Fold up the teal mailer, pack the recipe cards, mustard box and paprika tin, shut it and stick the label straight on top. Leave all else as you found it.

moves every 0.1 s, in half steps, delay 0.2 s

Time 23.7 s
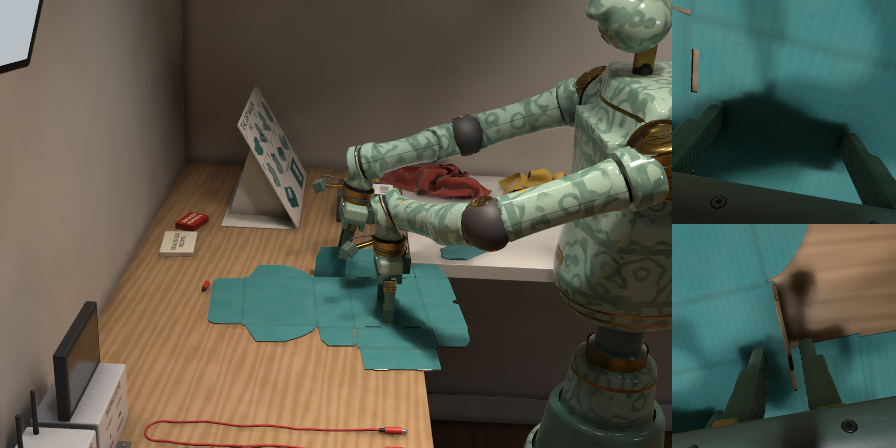C522 R517703714481598499492500600027e583647764 L533716677500600502494498600101e570645617

R589492508510432507510
R587494509510428507500
R585492508510426507509
R579494503512426507500
R569498495516428505512
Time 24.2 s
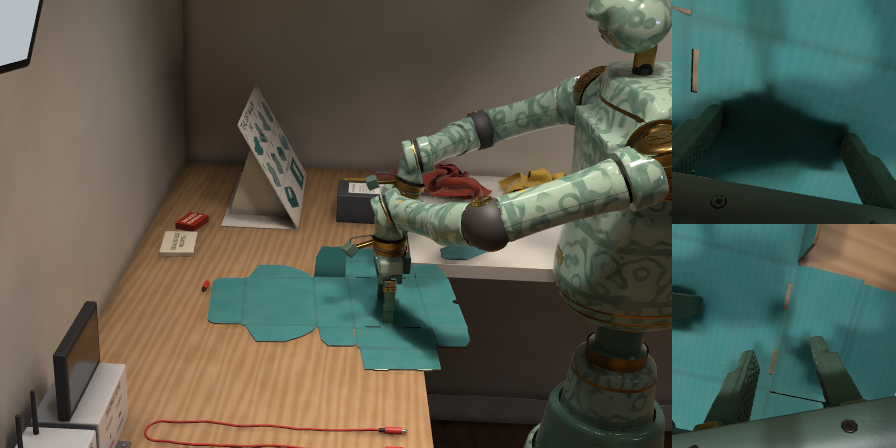C522 R541700716475597494441490580054e594648782 L533716677500600502494498600101e570645617

R554500489520428503500
R542502485526430502516
R535504484528432504500
R533512483526436505518
R535538484520456513500
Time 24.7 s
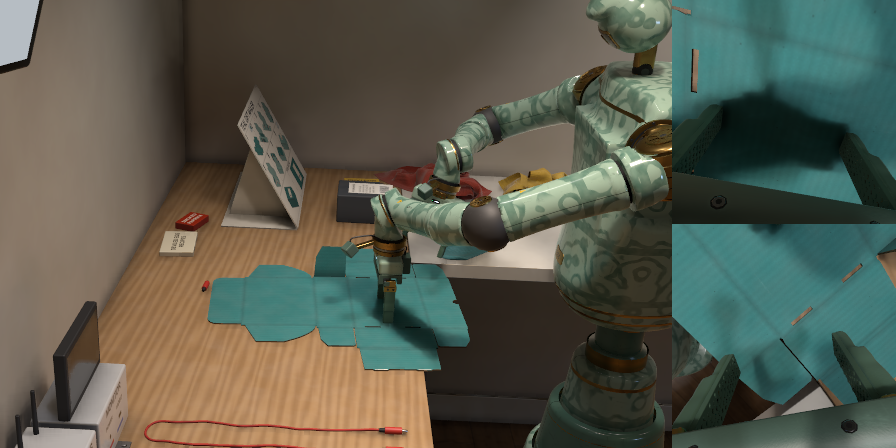C522 R557700714474597495406476526082e596648784 L533716677500600502494498600101e570645617

R537558485510476520500
R525544491503490515500
R510516497
hold
hold
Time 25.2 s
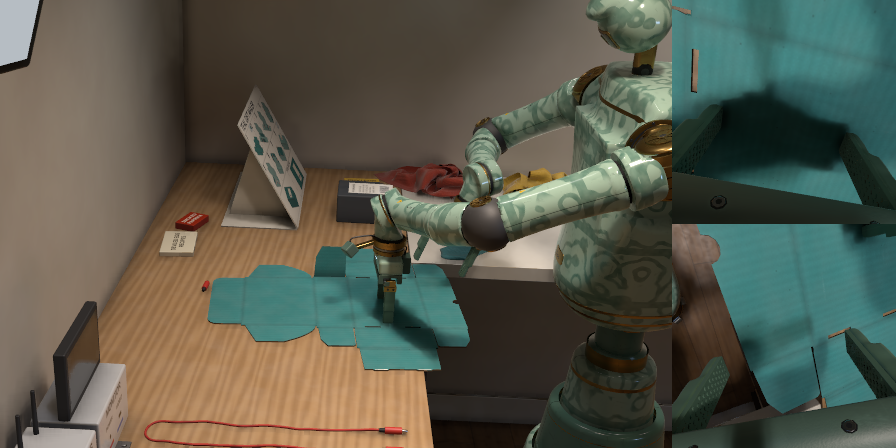C522 R565708710464593498407464495100e599654782 L533716677500600502494498600101e570645617

hold
hold
R493502502
hold
R493502502
hold
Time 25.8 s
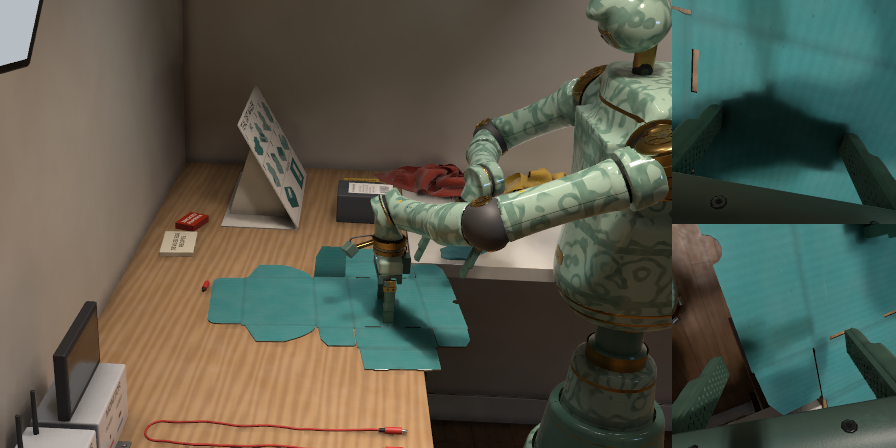C522 R565709710464593498407464495100e599654782 L533716677500600502494498600101e570645617

hold
hold
R494522501
R490546503
R482554501
R474542500
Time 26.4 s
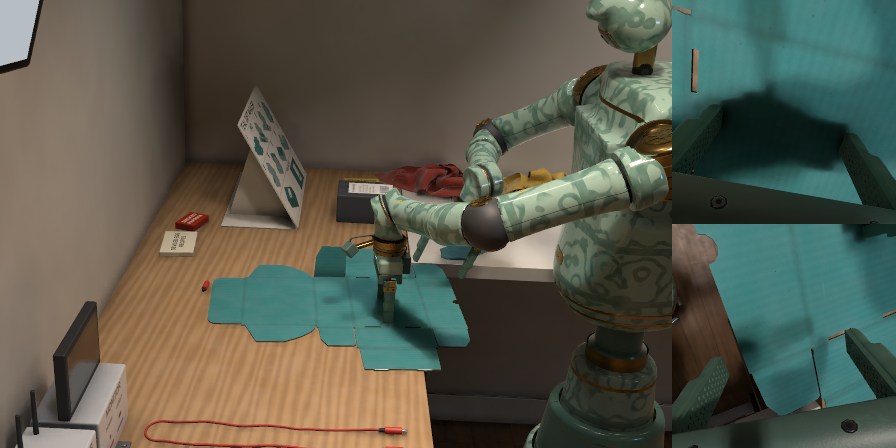C522 R564712710464593498407464495100e600656781 L533716677500600502494498600101e570645617

R476508499
R478474499
R481454498
R480450500
R471448498
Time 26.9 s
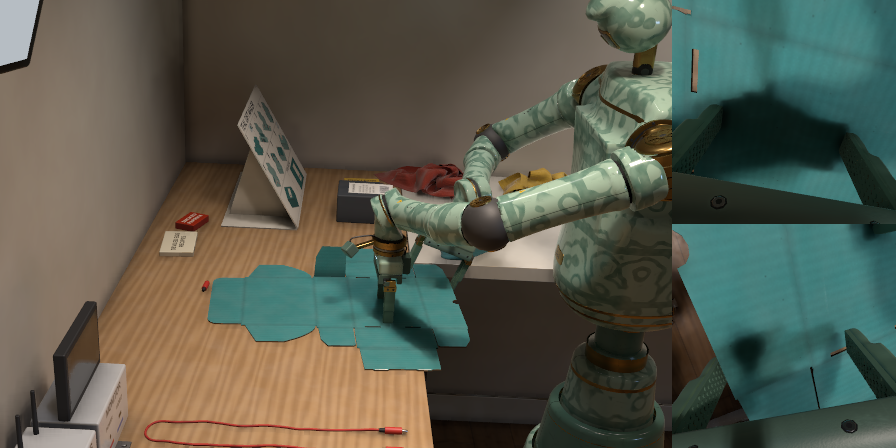C522 R560715710465594498407465495100e599655780 L533716677500600502494498600101e570645617

R464450498499500502497
R455456496
R447464497498502503493
R441476498
R441486498500500503493
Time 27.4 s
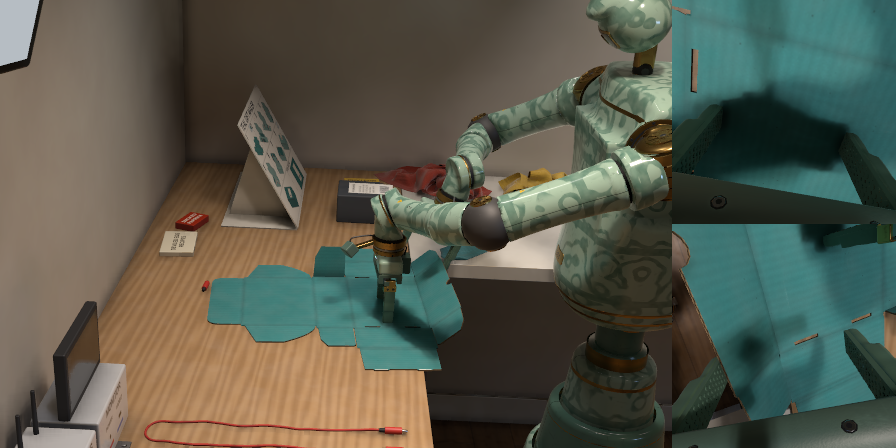C522 R553702710465594498406465494093e593649779 L533716677499600502493498600100e570645617

R440498496
R441508498500500503493
R450516499
R460518499
R467522500
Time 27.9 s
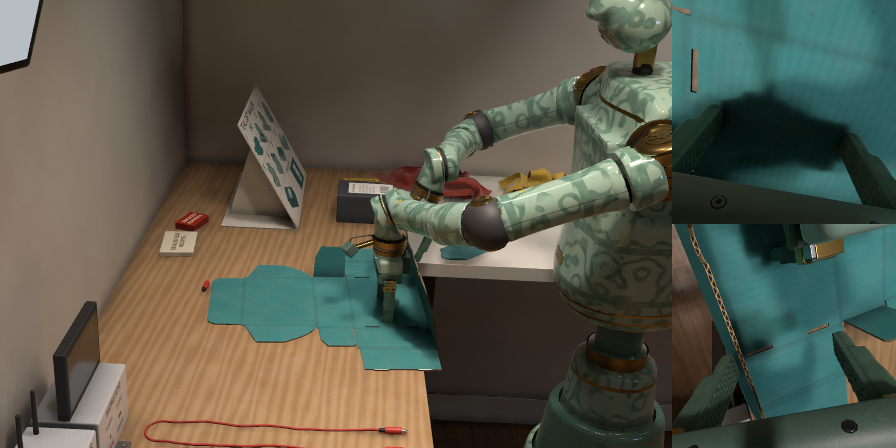C522 R539701709465594498407465494080e589648775 L533716677499600502493498600100e570645617

R472524501
R482518501
R496508502
R524498508
R552490518500500500506
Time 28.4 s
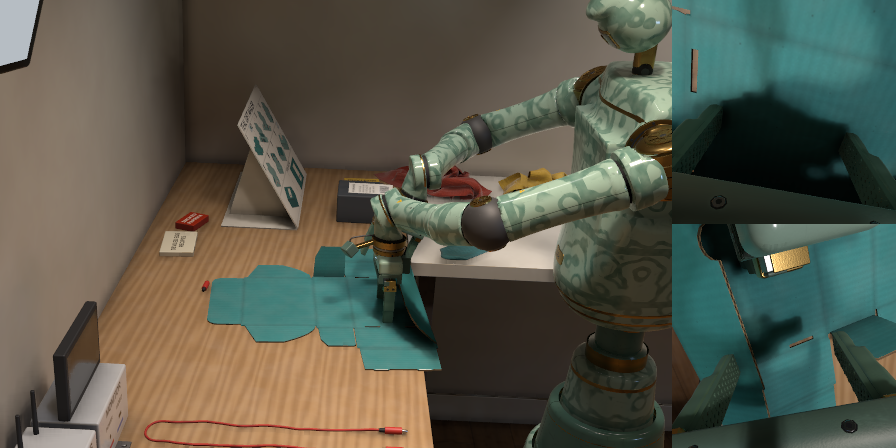C522 R533705708464593498407464495080e588650772 L533716677499600502493498600100e570645617

R570484524500500500500
R570488531500500500505
R550502546
R530518563501500498495
R515530572501500496500
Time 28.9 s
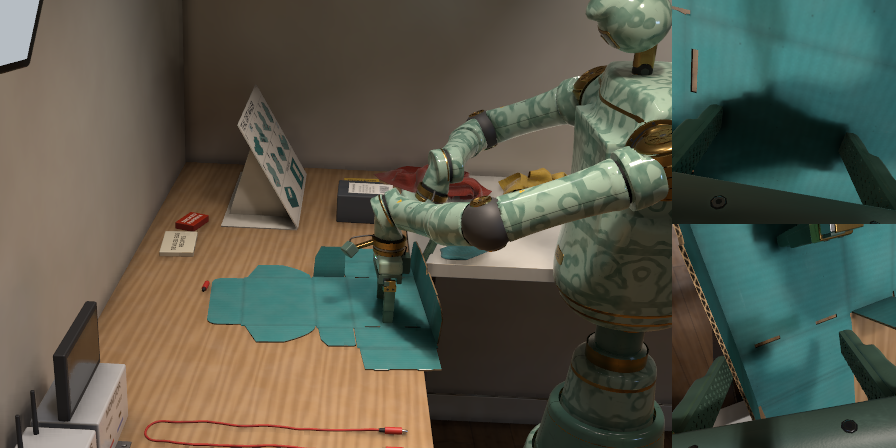C522 R547702714464593498407464495091e596648783 L533716677499600502493498600100e570645617

R503530571501500496489
R477512546500500493500
R452494516499500489486
R444488494492498484500
R451490482483494482485
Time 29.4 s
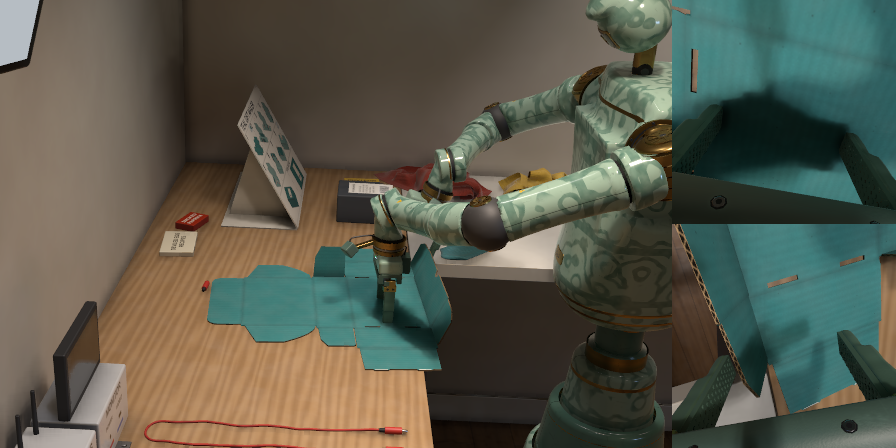C522 R547706729468595498406467494077e602646790 L533716677499600502493498600100e570645617

R467490464475494483500
R479488449472494484488
R495488438477496484500
R506492436483498487500
R520502437490498487500
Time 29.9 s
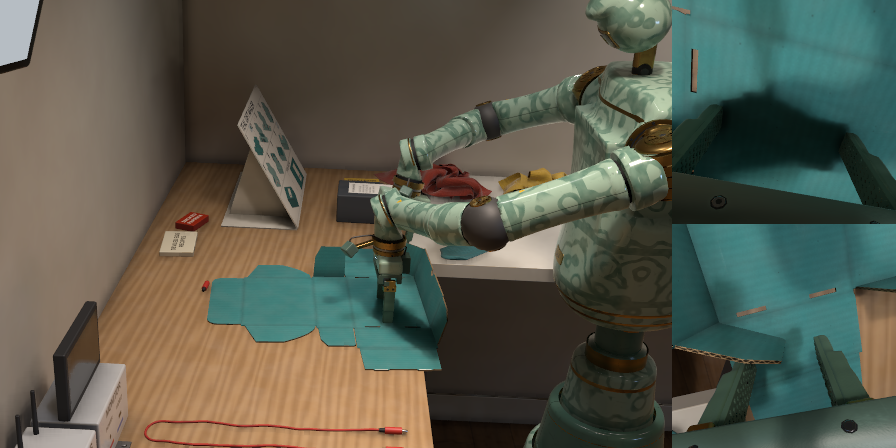C522 R538703720483596480402482494050e595645784 L533716677500600502493498600100e570645617

R530510445496500489500
R540520455499500492500
R544526466
R529520482500500497500
R508502493
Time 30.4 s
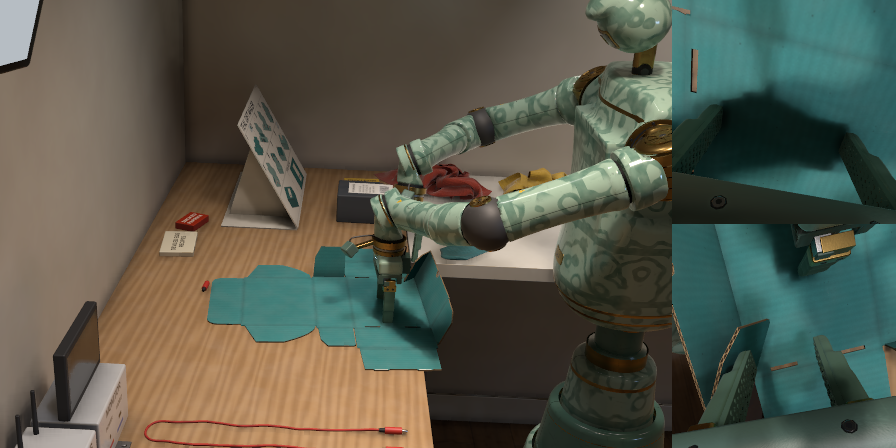C522 R546705706492596474401490494050e592648779 L533716677500600502493498600100e570645617

R485462506
R471424515501500498500
R450420525509500495500
R428436531519500492515
R412462533526502490500
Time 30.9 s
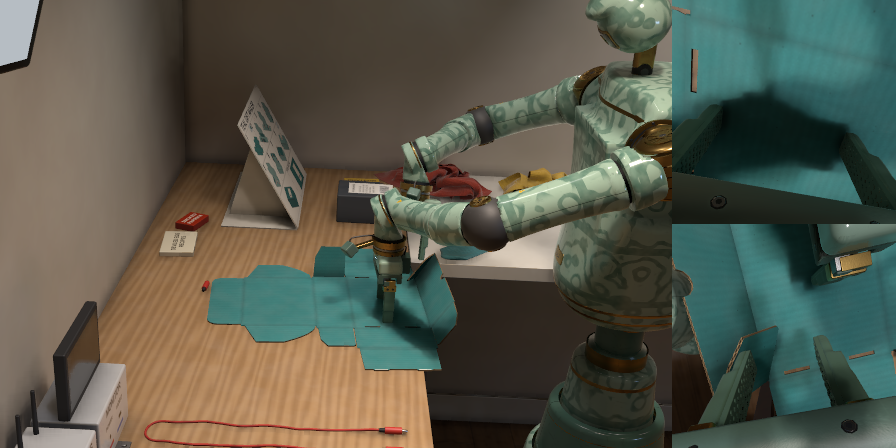C522 R545696707493597475401492494050e589642779 L533716677499600502493498600100e570645617

R403482534527502491540
R398500530525502494540
R404510522521500499515
R436512514514500501500
hold
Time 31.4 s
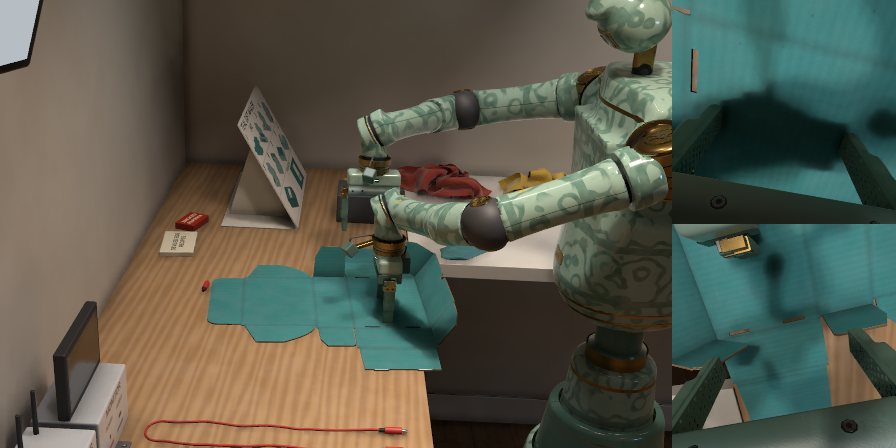C522 R521690715501600496400501495110e575633761 L533716677500600502493498600100e570645617

hold
hold
hold
R496502499
hold
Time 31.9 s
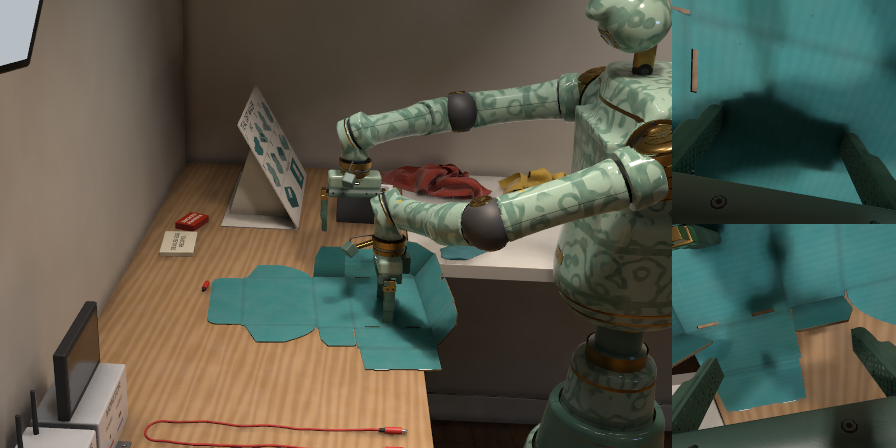C522 R516691716500600500400500494110e574633758 L533716677500600502493498600100e570645617

R498502499
hold
hold
hold
R477524500
R457544497
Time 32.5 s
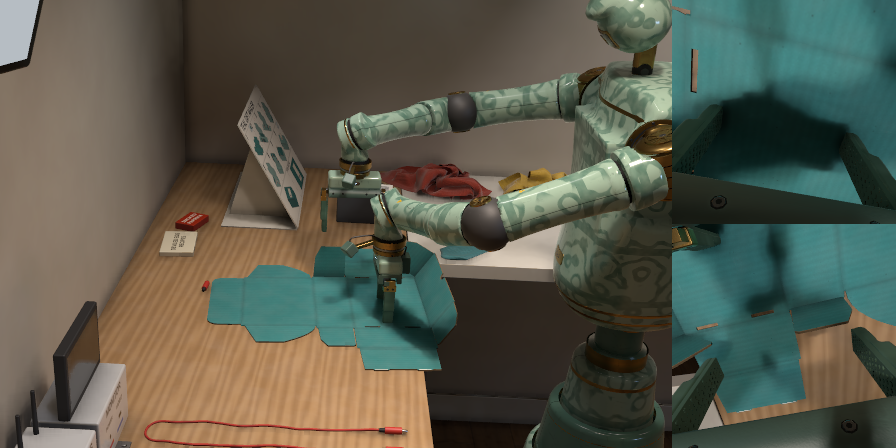C522 R516691715500600500400500495110e574633758 L533716677500600502493498600100e570645617

R456556494
R465556496
R477556500
R489552501
R496552502
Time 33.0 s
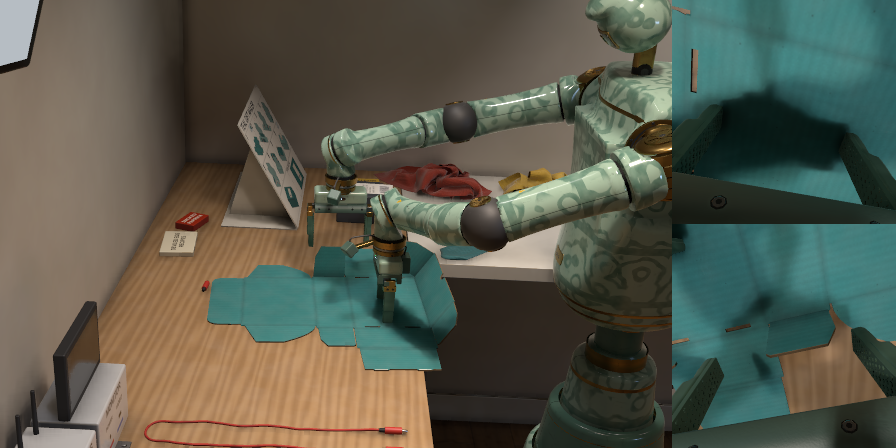C522 R508702715500600500400500495110e573637743 L533716677500600502493498600100e570645617

R497548500502498501500
R504530501
R513508500
R515492504
R513486503
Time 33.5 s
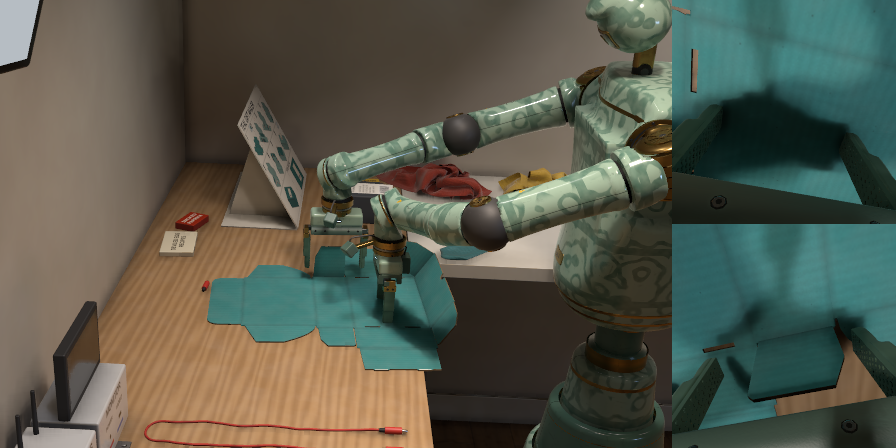C522 R508712715500600501400500494110e574641741 L533716677500600502493498600100e570645617

R514480501
R517472501
R523470503
R528474504
R530478503e505488539
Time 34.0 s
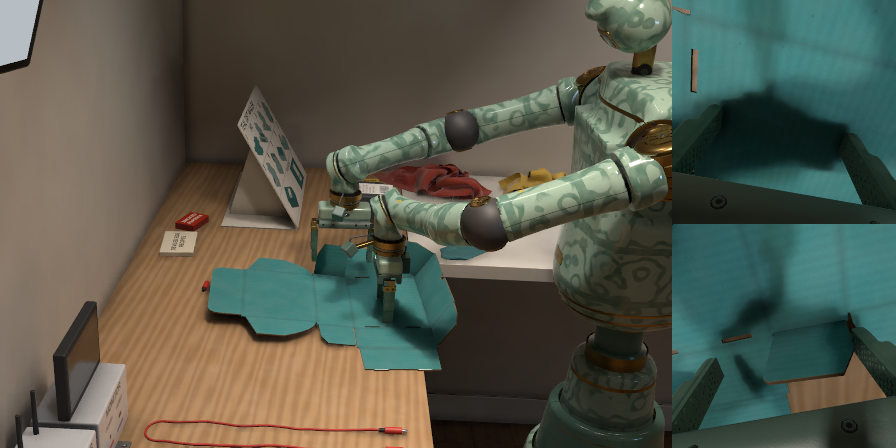C522 R512706715499600501400499494110e575640751 L533716677500600502494498600100e570645617

R533480503e505486536
R536484502499500492500
R539488502499500484500
R540492503501500478500
R540494503501500476500
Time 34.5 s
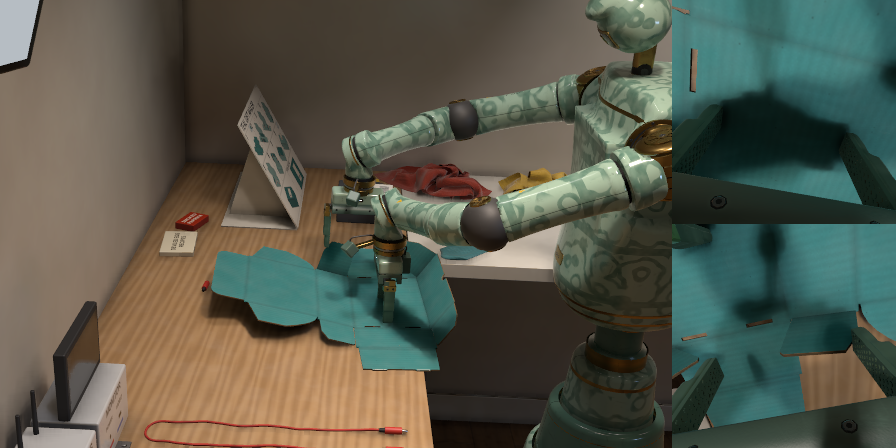C522 R520699716499600500400499494110e576637760 L533716677500600502495498600101e570645617

R542498505501500473500
R543502503502500471500
R543508503502500474500
R542514502501500476500
R529516505
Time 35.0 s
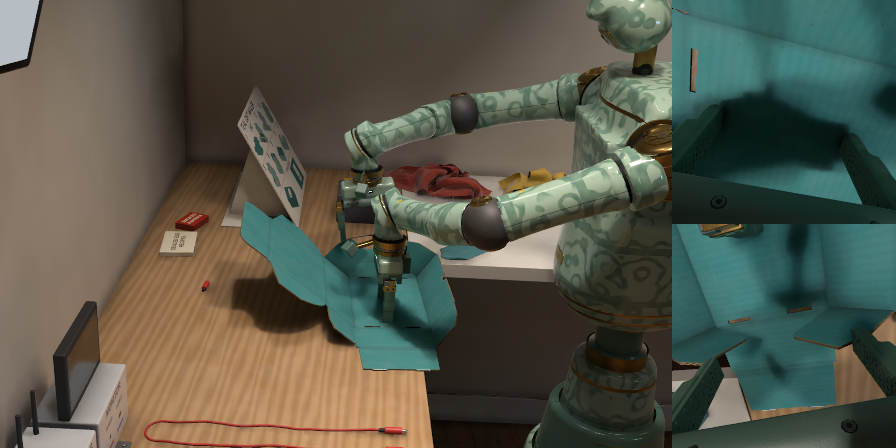C522 R529694716515599501401515495110e576634762 L533716677500600502495498600101e570645617

R515518504
hold
hold
R506516502501502496500
R510516503500506500496
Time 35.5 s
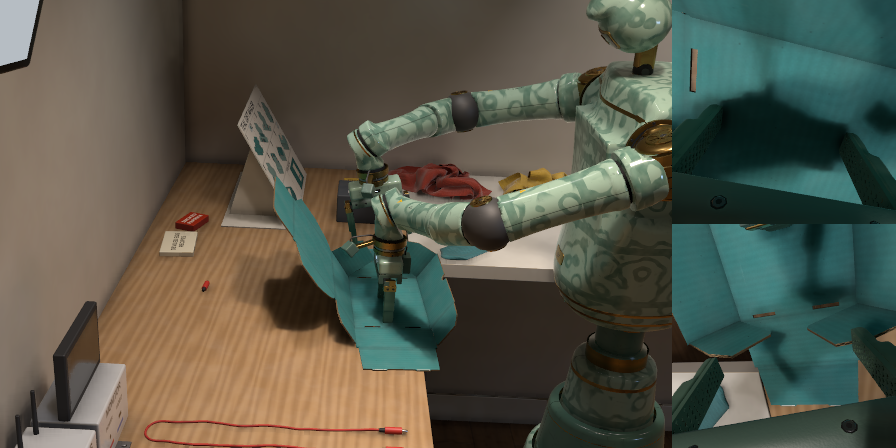C522 R533694716520598501402520494110e576634763 L533716677499600502495498600101e570645617

R519520505
R528524504501502496493
R530528503
R529528502499500494493
R520528503500500500500
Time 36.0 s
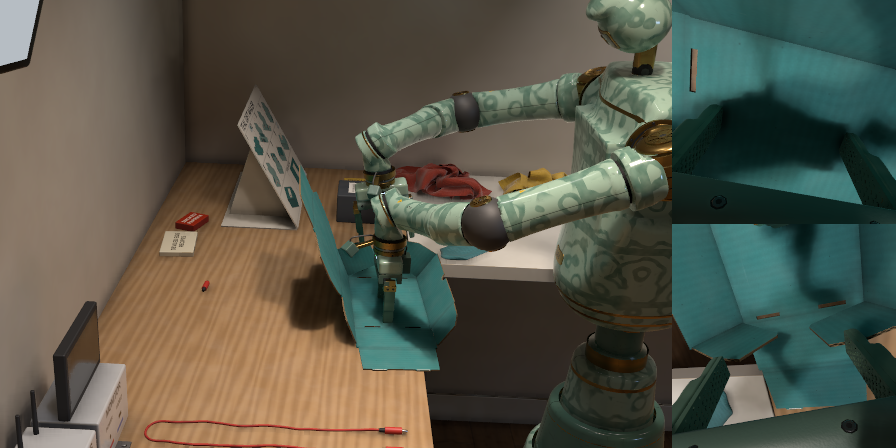C522 R538696716516599501401516497099e579635768 L533716677499600502495498600101e570645617

R508522503499500504500
R496516502500500500500
R492516501501500496489
R490518500500500493500
R489518501500500493490
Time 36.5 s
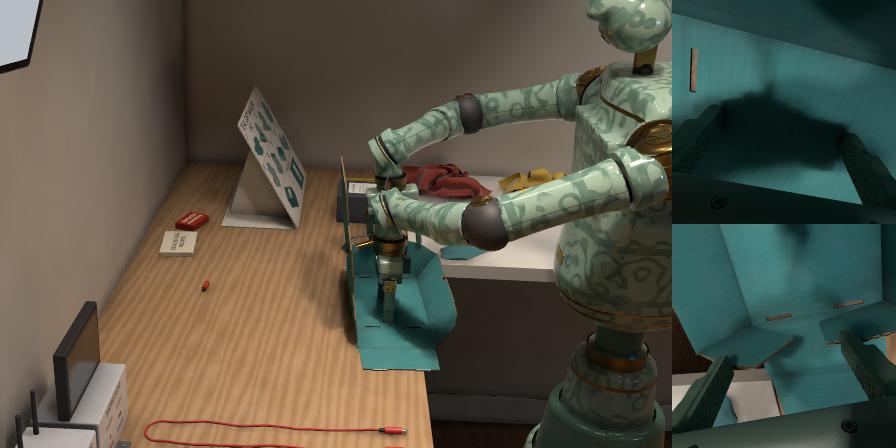C522 R541699717514599500401514497081e580637769 L533716677499600502495498600101e570645617

R486520502
R487520500500500497489
R486522499
R487520500501500498490
R486522499500500500500
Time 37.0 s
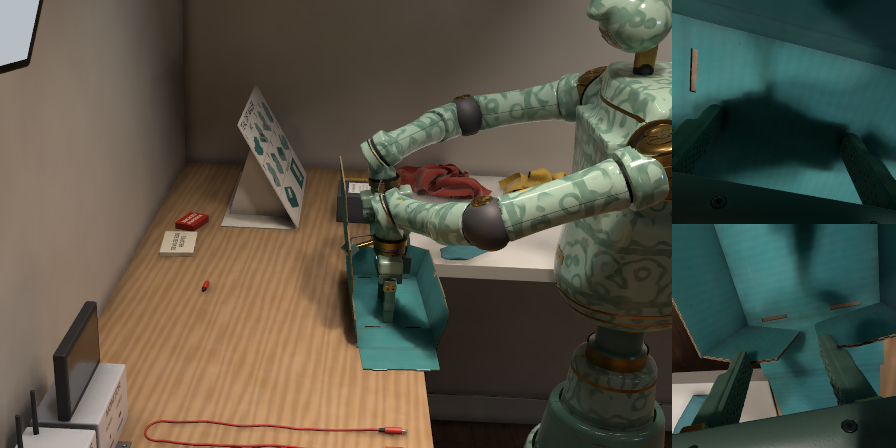C522 R539700717518598501402518497056e579637767 L533716677499600502495498600101e570645617

R487520500500500503481
R486522499500500507500
R488516499498500509500
R490516500
hold
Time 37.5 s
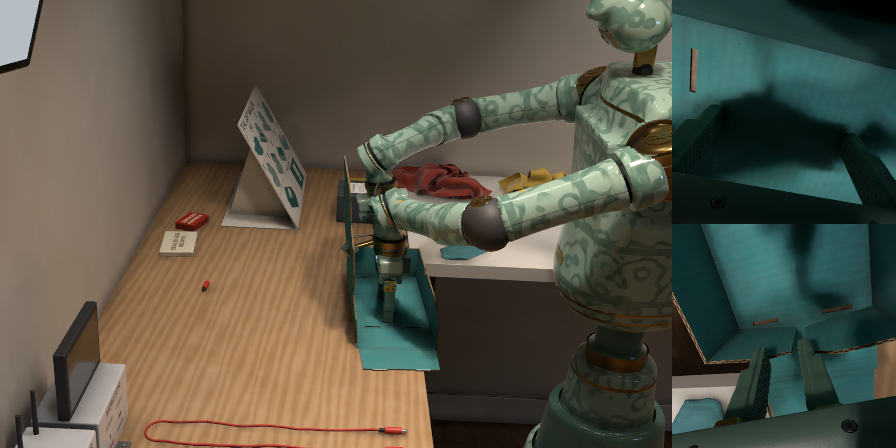C522 R537702717514599501401514497025e580639766 L533716677499600502495498600101e570645617

hold
L502498494
L504472488497498500463
L508444470502500504500
L519432449508502509460
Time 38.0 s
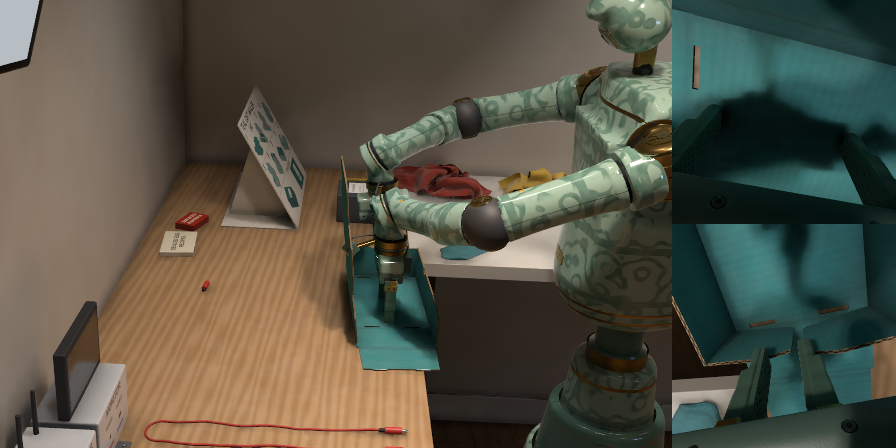C522 R536702716513599500401513497025e580639767 L533714676499600501494499600083e570643615

L527434435510504510468
L531440430511504511460
L538446431517504513469
L550454432523504513500
L562466436526504512500
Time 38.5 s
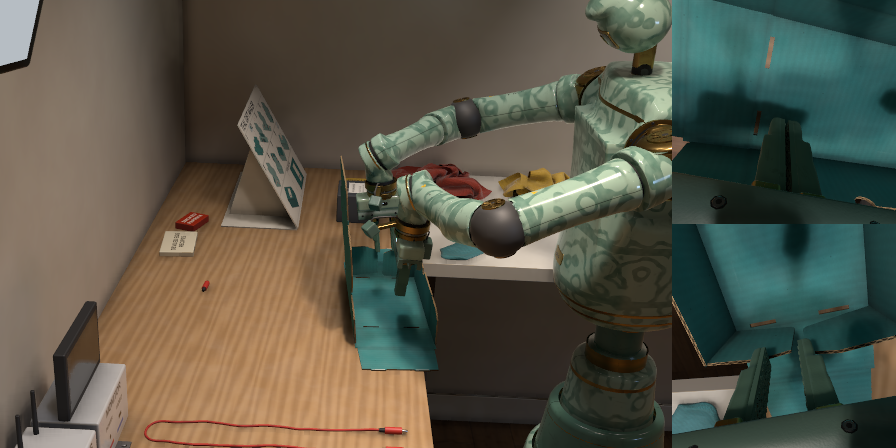C522 R536702716513599500401513497025e580638767 L541697660488599512498488599000e572636587

L570478443524504511500
L574504456521504509500
L572532469518504506500
L547566485510502503500
L514582495504500501500
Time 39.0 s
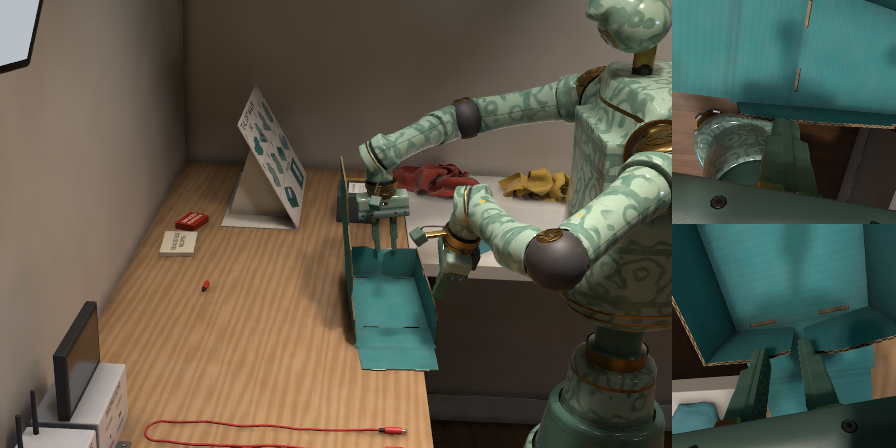C522 R536702716513599500401513497025e580639767 L559695647479593532503468595000e590639561

L477560497501500496500
L451524495500500493500
L436504504500500490500
L439502516501500488500
L444500533500500487500
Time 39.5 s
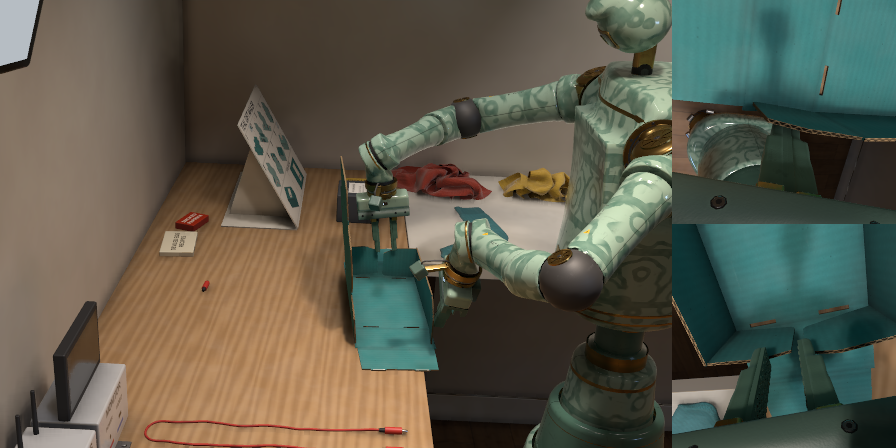C522 R536702716513599500401513497025e580639767 L553707646483593534502466594000e591644563

L456500544498500486500
L468500554494500485500
L482500559490498487500
L498500562483498489500
L514498561482498491500
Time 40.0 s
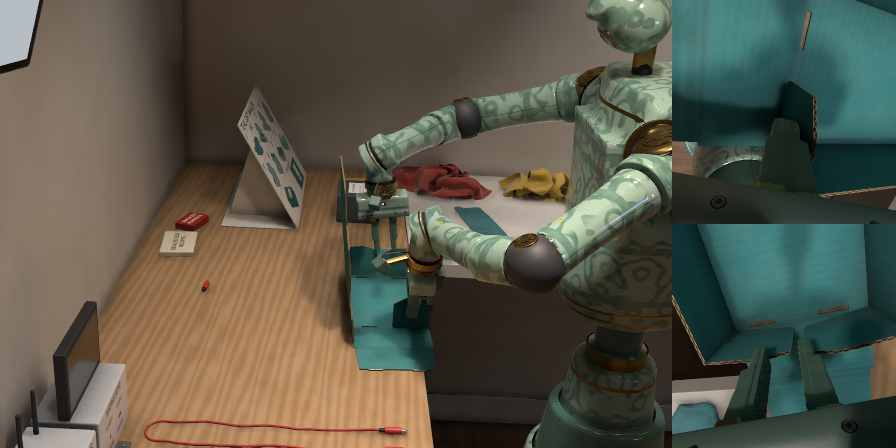C522 R536702716513599500401513497025e580638767 L544707658495595530498470595000e579643578

L530498553484500495500
L535494542488500499500
L512464514493500500500
L483432487498500503500
L462434463498500519500
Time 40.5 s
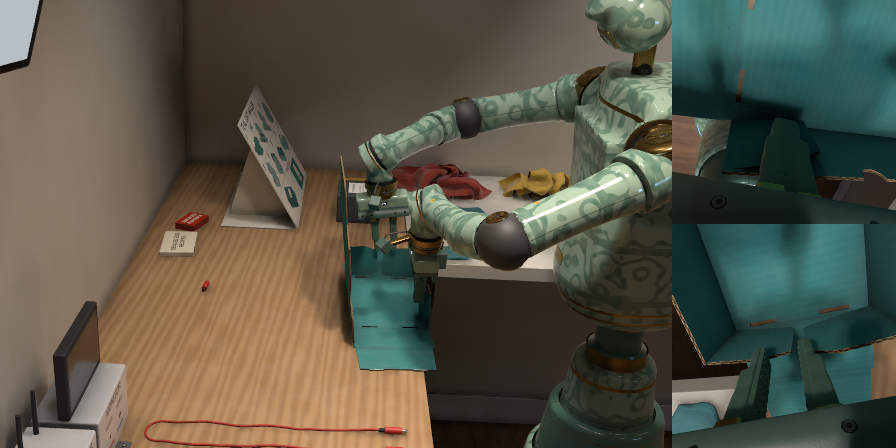C522 R536702717513599500401513497025e580638766 L549704669499598518496482598000e572640591

L458458450498500536500
L455480440498500549500
L455492437497500553500
L455498437497500553500
L452500438498500554500
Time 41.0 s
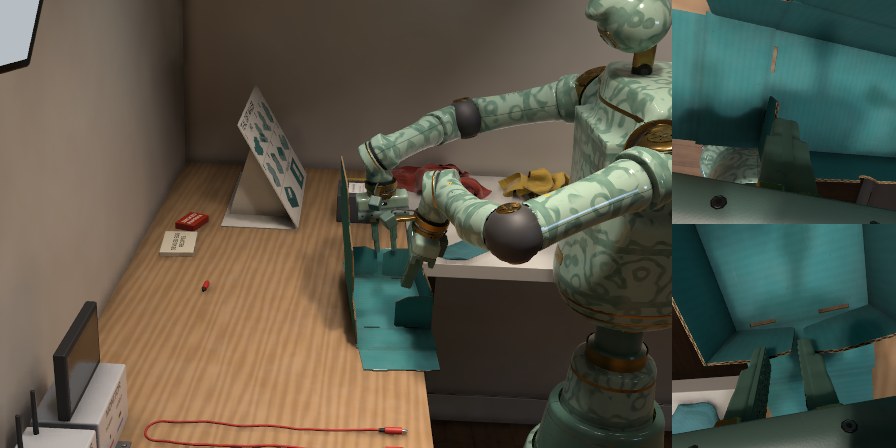C522 R536702716513599500401513497025e580639766 L539693656467593516502484599000e576635578

L449514435498502549500
L444528432498502542500
L439542428498500536500e542522462
L443544433497500533500e536522472
L463530459499500522500e522516484
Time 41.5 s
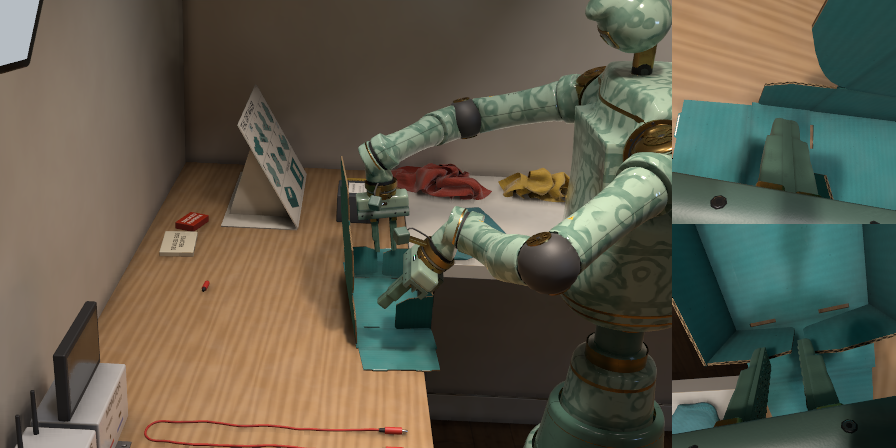C522 R536702716513599500401513497025e580638766 L525698639433572515508487599000e587641565

L485514483
hold
hold
hold
hold
hold
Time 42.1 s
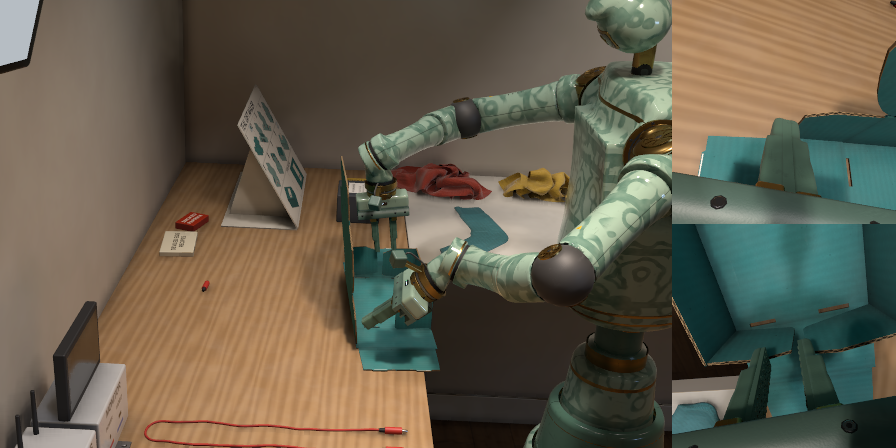C522 R536702716513599500401513497025e580639766 L521702633426566514509488599000e590643563

L496502502
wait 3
L473506502
L450510507
L445512518
L457510533
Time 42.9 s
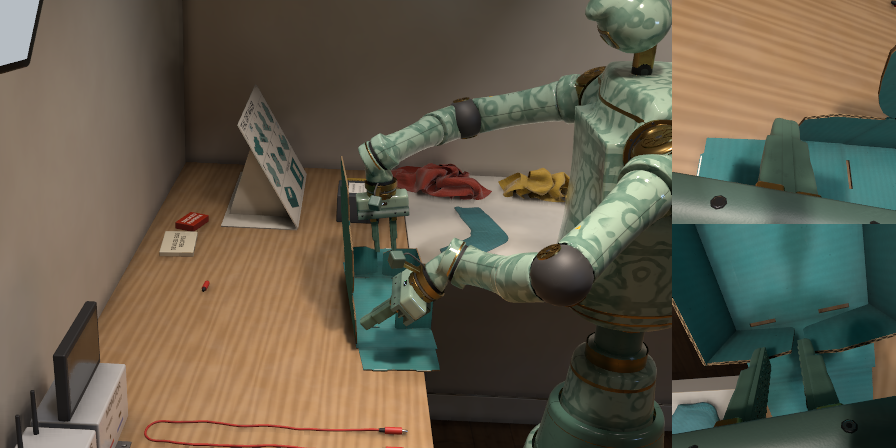C522 R536702716513599500401513497025e580639766 L517703634426566514509488599000e588643566

L476504547e473506542
L496500555e476506537
L527502541502504497500
L550508511505504491500
L563510500508506476500
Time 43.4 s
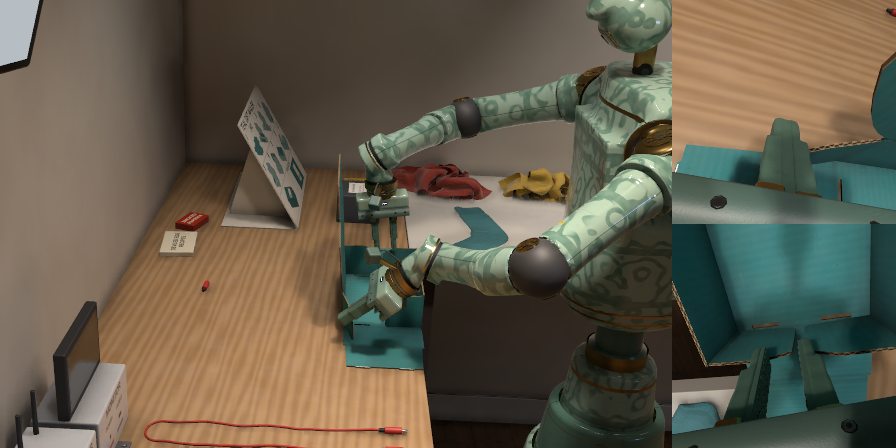C522 R536701716513599500401513497025e580638766 L510704643426566514509488599000e583645574

L565510510511508463500
L558510530513510457500e489468494
L550510543514508455500e480470510
L538506555513506457500e471476528
L525502562508504463500e465484542
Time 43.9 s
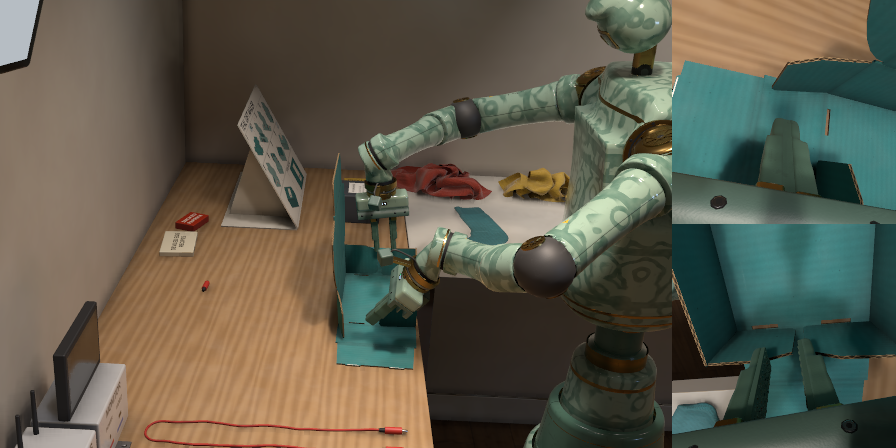C522 R536702716513599500401513497025e580638766 L526706647447581525511477597000e582640571

L509500567497500478500e457490563
L492500567486494489500
L472498562480492497500
L458498554480494500500
L455500536
